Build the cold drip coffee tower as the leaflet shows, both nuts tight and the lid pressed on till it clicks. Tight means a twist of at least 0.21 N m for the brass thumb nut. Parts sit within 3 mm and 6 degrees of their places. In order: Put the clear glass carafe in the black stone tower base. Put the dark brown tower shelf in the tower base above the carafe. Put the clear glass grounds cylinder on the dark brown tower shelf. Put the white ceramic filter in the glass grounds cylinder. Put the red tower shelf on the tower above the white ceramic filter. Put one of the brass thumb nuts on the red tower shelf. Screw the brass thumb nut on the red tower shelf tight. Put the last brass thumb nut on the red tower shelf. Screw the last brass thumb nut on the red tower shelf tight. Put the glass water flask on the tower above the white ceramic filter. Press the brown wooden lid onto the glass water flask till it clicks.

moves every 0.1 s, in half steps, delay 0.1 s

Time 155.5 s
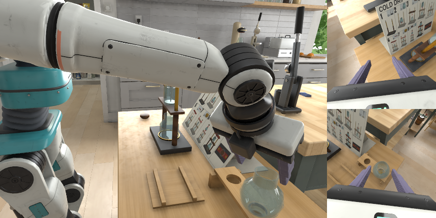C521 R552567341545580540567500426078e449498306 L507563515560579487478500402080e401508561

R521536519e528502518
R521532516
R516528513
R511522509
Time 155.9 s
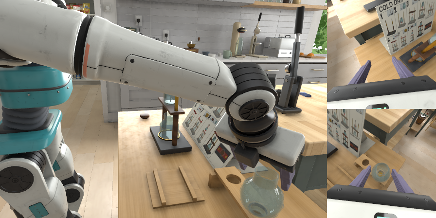C521 R557574344544580540567500426078e454499309 L507563515560579487478500402080e401508561

R505512506
hold
hold
R500500500500500500466
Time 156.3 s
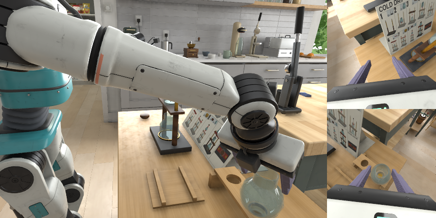C521 R558577345544580540567500426078e456500311 L507563515560579486478500402080e401508561

hold
hold
hold
R500500500
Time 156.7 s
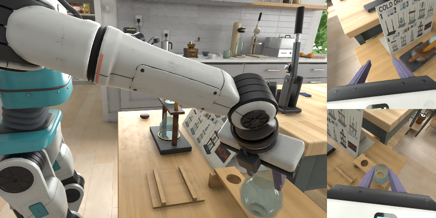C521 R558577345544580540567500426049e456500311 L507563515560579487478500402080e401508561

hold
R500500500500500500493
R500500500500500500504
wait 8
R500502500
hold
hold
R500476500
R500450500
R501428502
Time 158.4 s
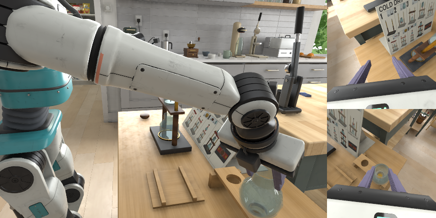C521 R558575345544580540567500426049e456500311 L507563515560579487478500402080e401508561

R497422505
R490420525
R481420545
R475422563
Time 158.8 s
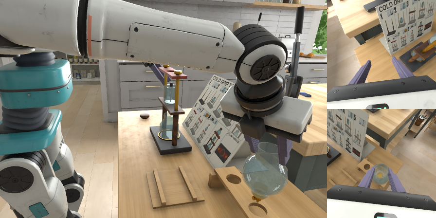C521 R557559347544580540567500426049e453496308 L507563515560579487478500402080e401508561

R472428572
R471432577
R471432577503498500500
R471434580
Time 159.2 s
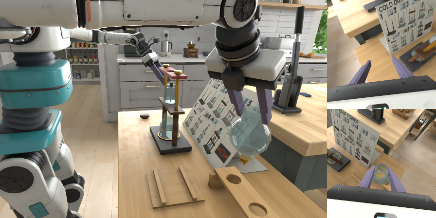C521 R551543362545580540567499426049e451493307 L507563515560579487478500402080e401508561

R471436580500498500500e516476513
R471438580500498500500
R471436580
R471438583
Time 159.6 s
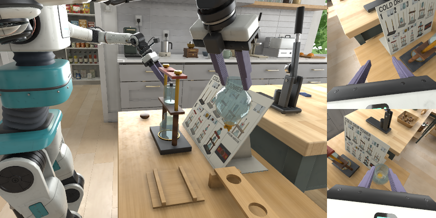C521 R545529379544580540568500426049e454489310 L507563515560579487478500402080e401508561

R471438583500496500500
R470442581
R468442583e529466533
R468442585e527458538
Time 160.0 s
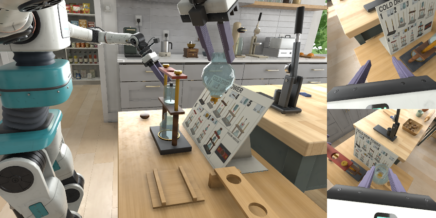C521 R538516397543580541569500428049e461483316 L507563515560579487478500402080e401508561

R468444585502498499500
R465450585
R463452587
R461456586
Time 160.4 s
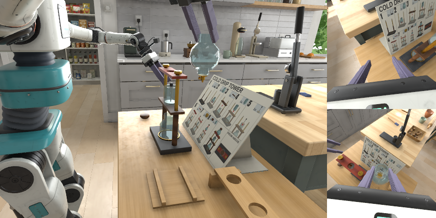C521 R531504416543580541569500428049e468475325 L507563515560579487478500402080e401508561

R458460589502498499500
R453468590e517458559
R449478588e514458562
R445498584501498502500e513470558
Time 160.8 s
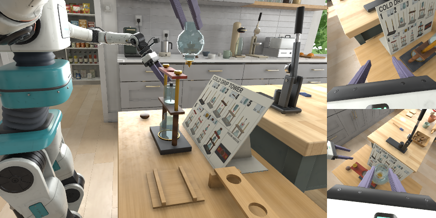C521 R522496435543580542570500428049e473466338 L507563515560579487478500402080e401508561

R443518575e512480551
R456530550
R471532528502498499500
R485522510
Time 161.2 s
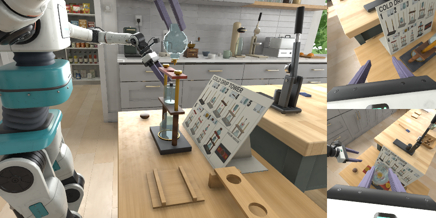C521 R510498451543580542570500429049e475461349 L507563515560579487478500402080e401508561

hold
hold
hold
hold
R502510499498500501500
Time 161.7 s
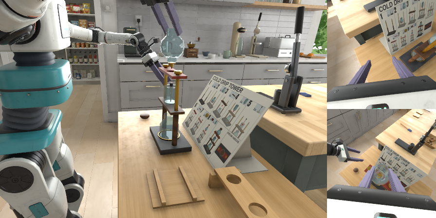C521 R508501452543580543571500429049e476462349 L507563515560579486478500402080e401508561

R500522497
R500530497
R500532500
R500534500
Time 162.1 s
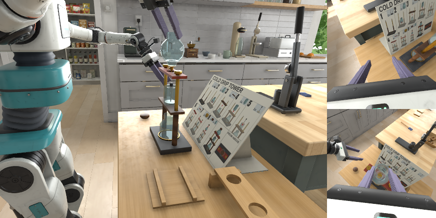C521 R509506452542580542571500429049e476463349 L507563515560579486478500402080e401508561

R500534500
R499530498
R500522497
R500510500
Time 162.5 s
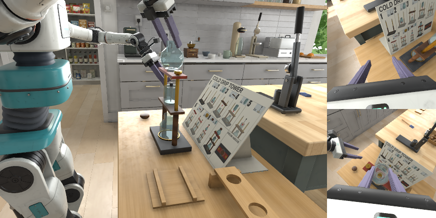C521 R509513452542580542571500429049e478467348 L507563515560579487478500402080e401508561

hold
R500500500
hold
R500500500500500500518
hold
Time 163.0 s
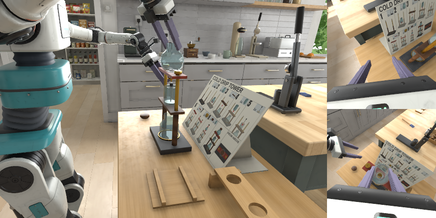C521 R509514452542580542571500429049e478467348 L507563515560579487478500402080e401508561

hold
hold
hold
hold
R488480489 L483516502500498503500
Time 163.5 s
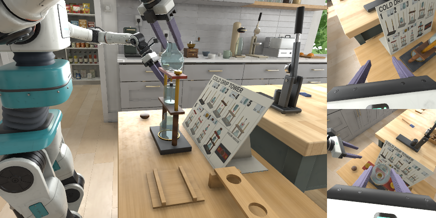C521 R509514452542580542571500429067e478467348 L507563515560579487478500402080e401508561

R478462474500500500512 L464536501501496504500
R473458450500498500500 L444552503501496504500
R473466426500496500513e465500428 L433562502501494504500
R473478407502496499500 L429564503501494507500
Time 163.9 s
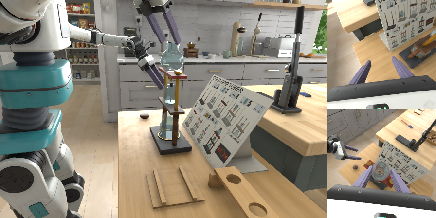C521 R505508446542580543571500430073e475465343 L500570515559580488480500402080e396510562

R475484400502496499500 L426564503501494507500
R477488399500494500500 L426564503501494507500
R476492405500494500500 L426566503501496504503
R482494423 L430566502500498503500e460504503
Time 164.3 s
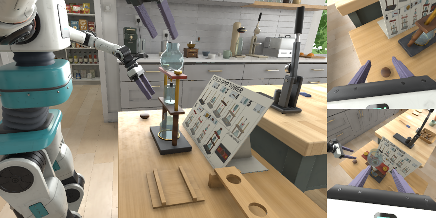C521 R499503423541579546574500433080e460474318 L482585516555583492485500401080e384513564

R487494445 L439564500500498503500e466504503
R495496473 L460556500e483510499
L480544498500500500495e493512498
R500502500 L494524500
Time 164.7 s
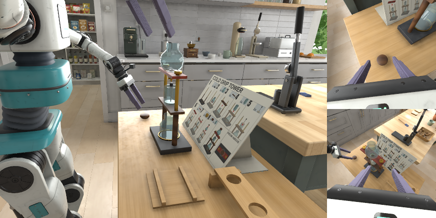C521 R496502413541579546575500434080e456477313 L472597516554584493486500401083e379514564

hold
R500500500 L500500500501500502505
hold
hold
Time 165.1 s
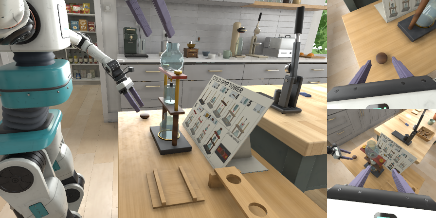C521 R496502413541579546575500433080e456477313 L471600516554584493486500401078e379515564

hold
L510516499
L521532497
L525538495
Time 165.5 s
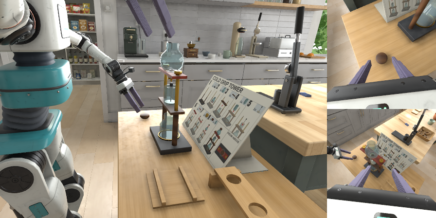C521 R496502413541579546575500433080e456477313 L472602516554584493486501401078e380516563

L523536496
L519530497
L514522498
L507510499
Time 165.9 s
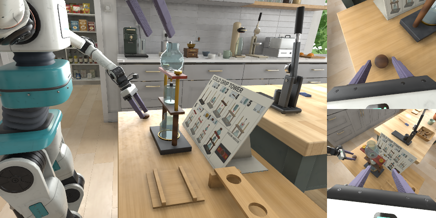C521 R496503413541579546575500433080e456477313 L477609515554584493486500401078e386521561

hold
hold
L500500500500500500467
hold
hold
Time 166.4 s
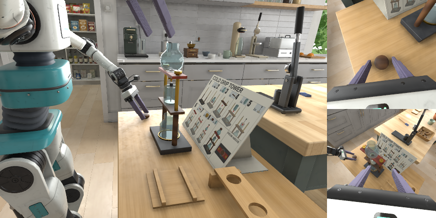C521 R496503413541579546575500433080e456477313 L477611515554584493486500401078e386522561

hold
hold
hold
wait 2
L502472496500500500490
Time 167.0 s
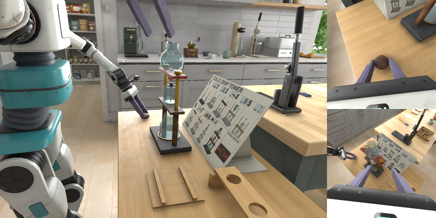C521 R496503413541579546575500433080e456477313 L477611515554584493486500401052e386522561

L505442490
L508420482e503468510
L513406476e511466509
L514400470500502500500e516466507
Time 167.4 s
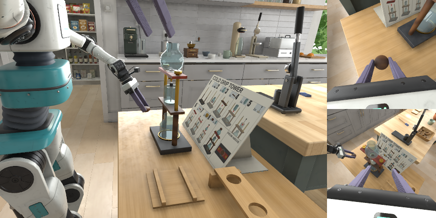C521 R496502413541579546575500433080e456477313 L479594512554584493486500401052e387516562

L514400467500504500500e520472504
L515402466e527476501
L517402464498504501500
L518402463
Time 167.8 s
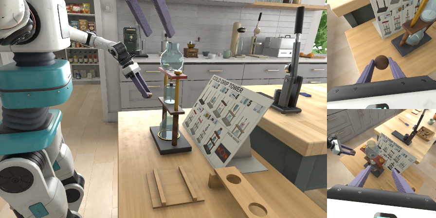C521 R496503413541579546575500433080e456477313 L482575505554584492484500401052e391512563

L518402463500504500500
L520404462
L520404459500504500500e554464486
L520404459500504500500e557458480
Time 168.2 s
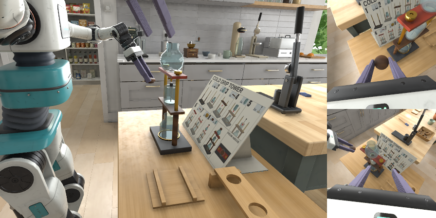C521 R496502413541579546575500433080e456477313 L486554497554584490482500402052e400506561

L520404459500504500500e554460480
L520408456e557458475
L523408454500504500500
L525408449
